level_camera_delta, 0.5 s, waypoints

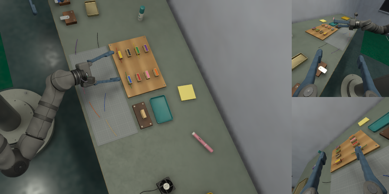R 20 1055 542, 84 26 48, 29 53 -79, 104. L -281 1018 804, 58 44 -69, -74 -7 -67, 124. Camera 1973, 14 92 36, 99 -15 0

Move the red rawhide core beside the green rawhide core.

R525538600434484526500 L500500500500500500500
